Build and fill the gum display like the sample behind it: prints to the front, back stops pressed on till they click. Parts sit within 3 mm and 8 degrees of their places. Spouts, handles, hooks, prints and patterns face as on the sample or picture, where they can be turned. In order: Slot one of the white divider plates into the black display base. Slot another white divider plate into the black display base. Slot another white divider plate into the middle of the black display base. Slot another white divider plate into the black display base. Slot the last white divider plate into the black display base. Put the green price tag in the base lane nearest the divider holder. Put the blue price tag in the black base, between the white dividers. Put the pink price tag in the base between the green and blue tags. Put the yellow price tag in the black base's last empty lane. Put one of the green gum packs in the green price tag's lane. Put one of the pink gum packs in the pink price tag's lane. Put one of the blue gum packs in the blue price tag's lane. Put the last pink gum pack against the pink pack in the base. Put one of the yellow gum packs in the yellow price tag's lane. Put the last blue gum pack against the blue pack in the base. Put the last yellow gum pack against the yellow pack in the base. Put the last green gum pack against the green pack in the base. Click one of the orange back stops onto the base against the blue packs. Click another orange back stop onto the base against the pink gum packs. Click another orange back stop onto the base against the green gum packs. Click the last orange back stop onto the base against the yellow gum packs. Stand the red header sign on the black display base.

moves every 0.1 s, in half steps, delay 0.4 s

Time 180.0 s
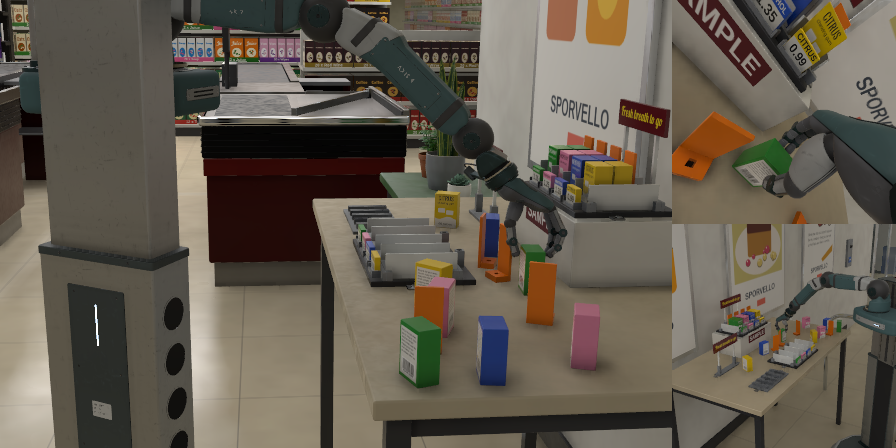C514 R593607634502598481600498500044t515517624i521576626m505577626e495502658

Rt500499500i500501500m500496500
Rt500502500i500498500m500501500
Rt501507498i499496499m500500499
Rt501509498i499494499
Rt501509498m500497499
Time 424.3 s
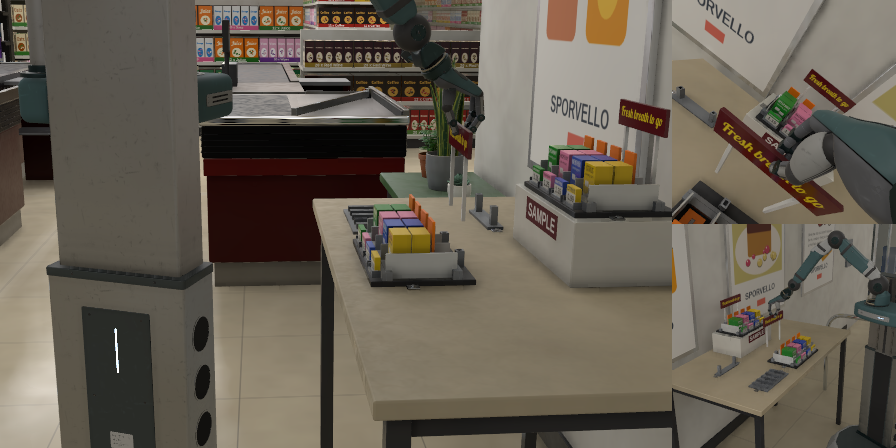C514 R565559692502599514599497511003t516537624i520555625m504554625e480443663

hold
hold
hold
hold
R499514490496496499500
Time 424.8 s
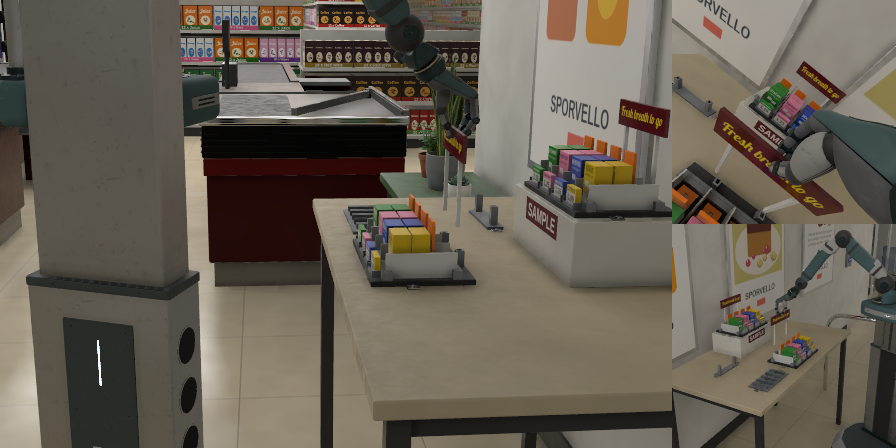C514 R562559686501599514599497512003t516537624i520555625m504554625e477443654

R500532486493494500500
R501542488494494498500
R501538496
R498524499
Rt500511497i500494498
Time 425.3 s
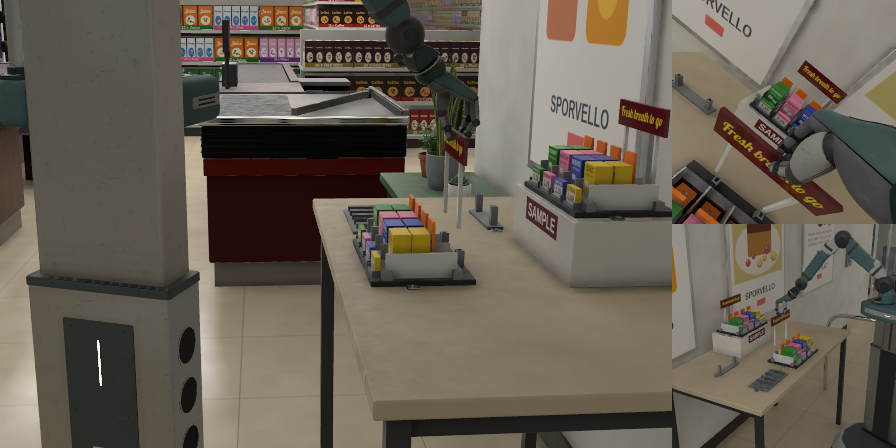C514 R562564684501599511599497515003t516537624i520555625m504554625e479445654

hold
hold
hold
hold
hold
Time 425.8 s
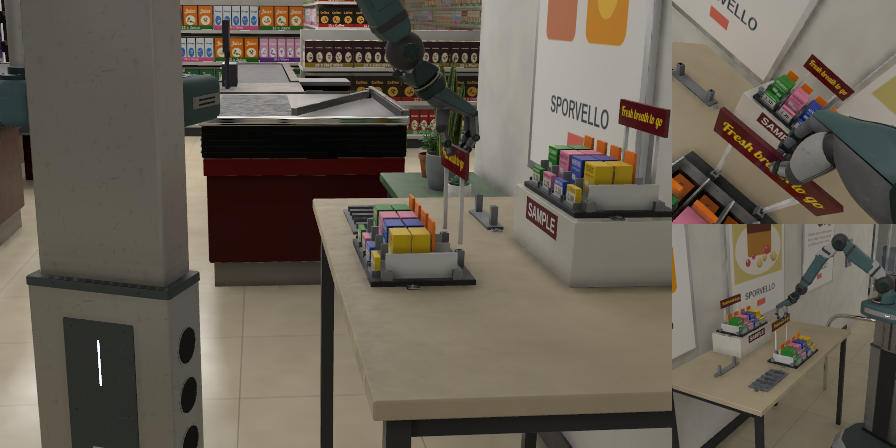C514 R562568683502599510599496516003t516537624i521556625m504554625e481447655

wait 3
R498500503499498502500
R495504504
R496510502500498500500
R499516502
R500518500
R500516500
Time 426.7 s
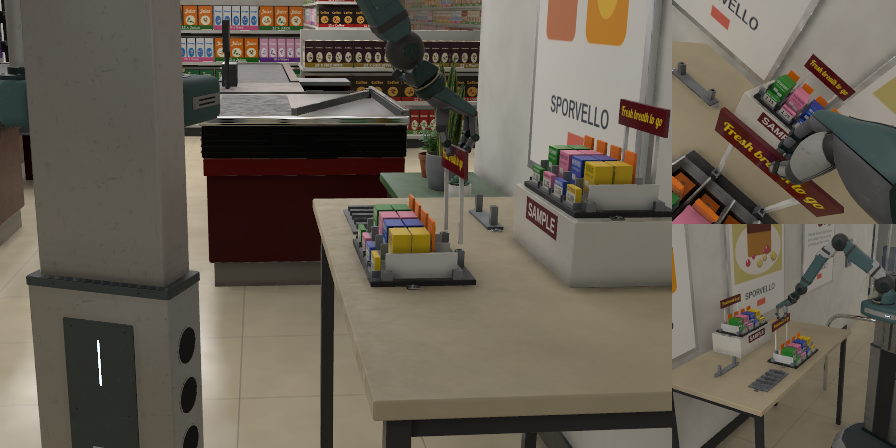C514 R562568684501600509599497516003t516537624i521556625m504554625e481448655

R500510500
hold
hold
hold
hold
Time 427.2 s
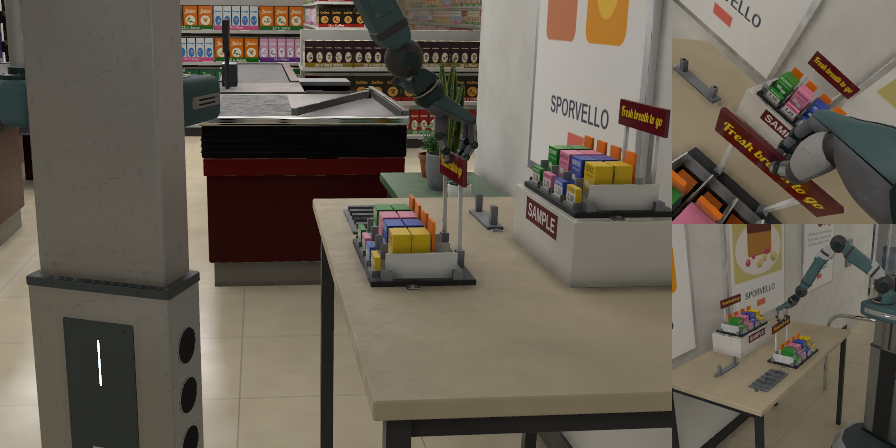C514 R562572684501600509599497517003t516537624i521556625m504554625e483450656

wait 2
R501512496500500500500
R503526492498500499500
R505532489
R504528491
R502516494
hold
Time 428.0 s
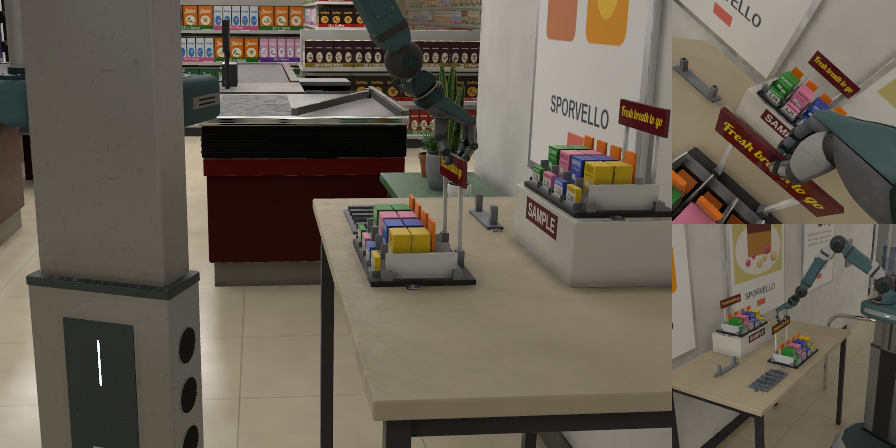C514 R562575683502600509599497517003t516537624i521556625m504554625e484452656

hold
hold
Rt499506498i500497499m500497498
Rt500499500i500499500m500499500
Rt500498500i500502500m500502500
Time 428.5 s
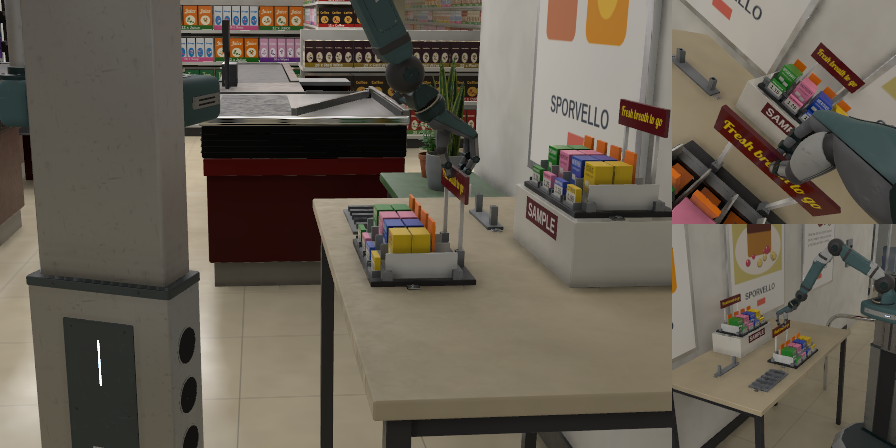C514 R563579682502600509599497517003t516537624i521556625m504554625e486455656

Rt500496500i500504500m500504500
Rt500492500i500510500m500511500
Rt500493500
Rt500496500i500505500m500506500
hold
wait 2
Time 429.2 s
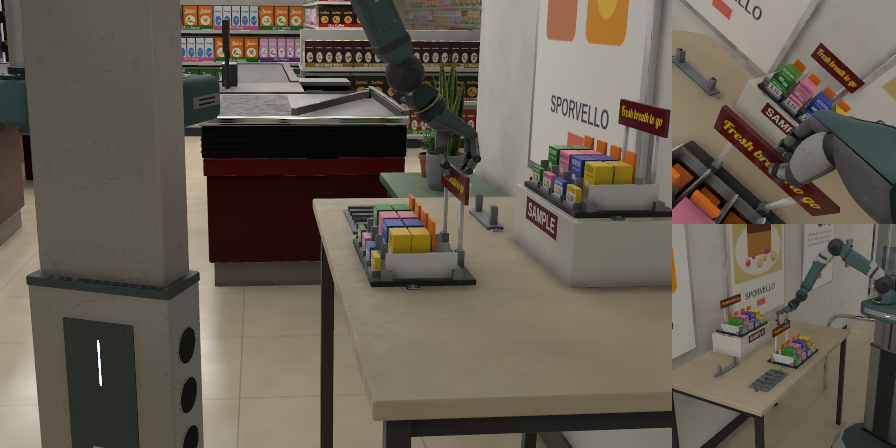C514 R563579682502600509599497517020t515529625i521564625m504564625e486454656

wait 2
R500478500t500488500i500512500m500512500
R497456498t500485500i500515500m500515500
R477436492
R452432485
R426446477
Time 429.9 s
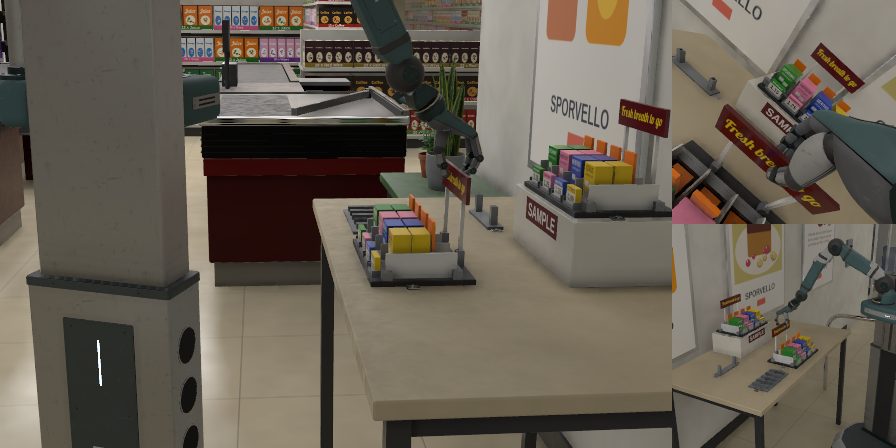C514 R563577682502600508599497517026t515526625i521567625m504567625e486453656

R408470472
R403486472
R408494472499502502500
R426498477
R449500483
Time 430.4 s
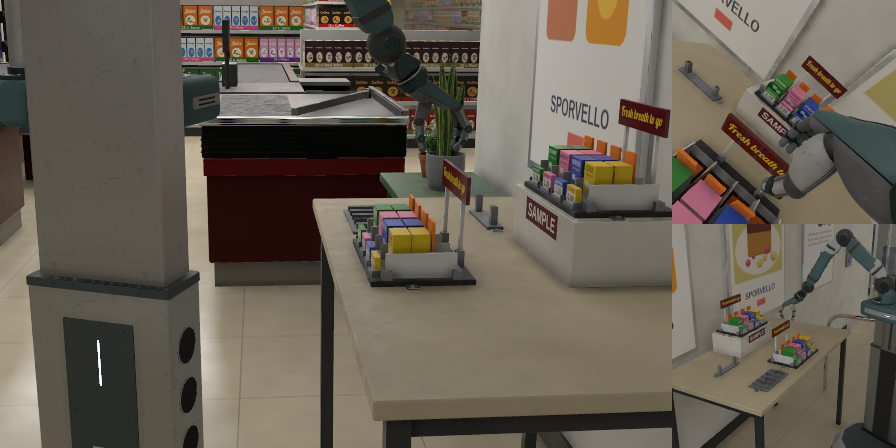C514 R546563676503600508599496516052t515513625i521580625m504580625e473438652

R474500492
hold
R502500501500500500500
hold
R500500500
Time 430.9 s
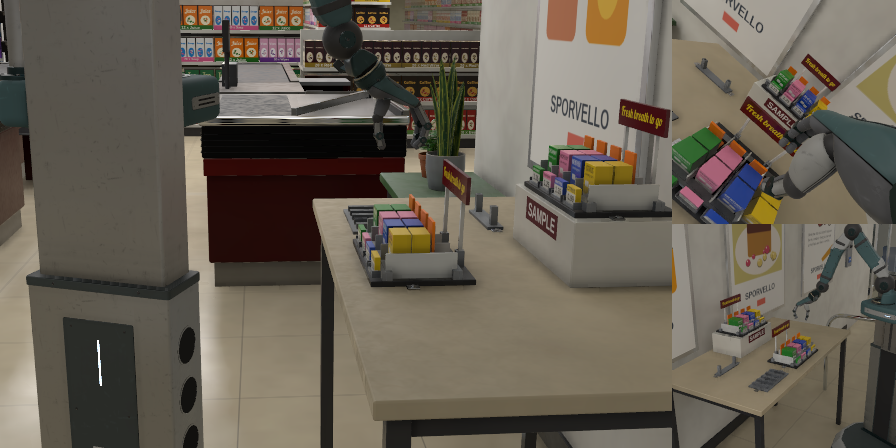C514 R531562672502600508599496516052t515513625i521580625m504580625e465432649

hold
hold
hold
hold
hold
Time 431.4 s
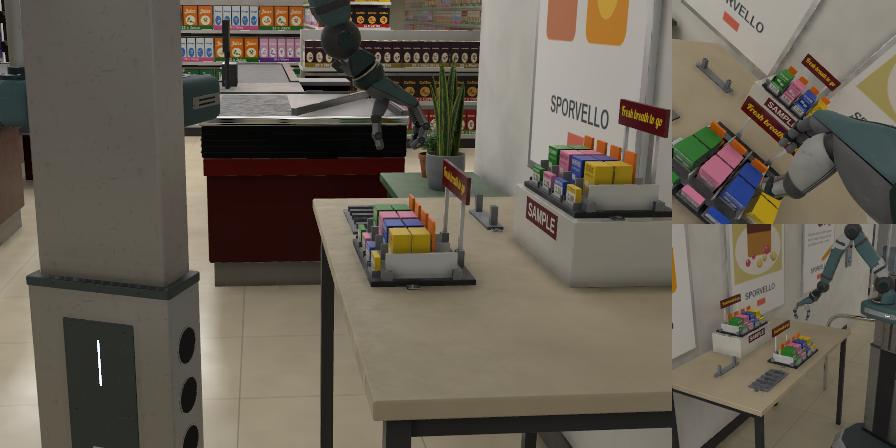C514 R532562672502600508599496516052t515513625i521580625m504580625e465432649

hold
hold
hold
hold
hold
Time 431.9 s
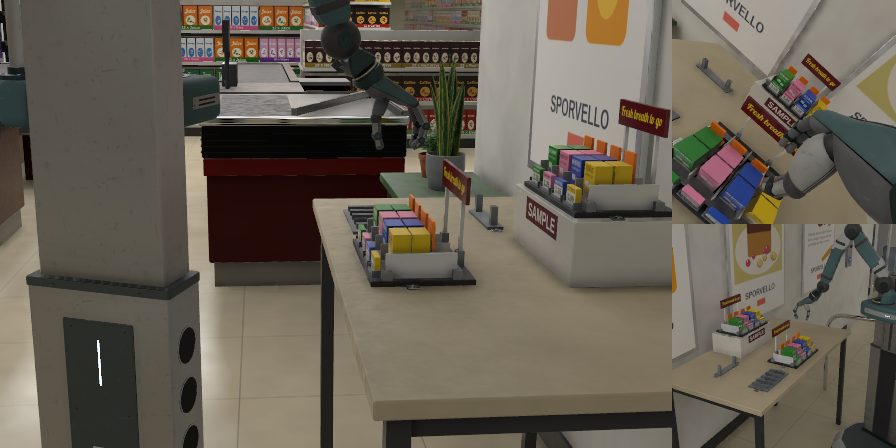C514 R532562672502600508599496516052t515513625i521580625m504580625e465432649

done
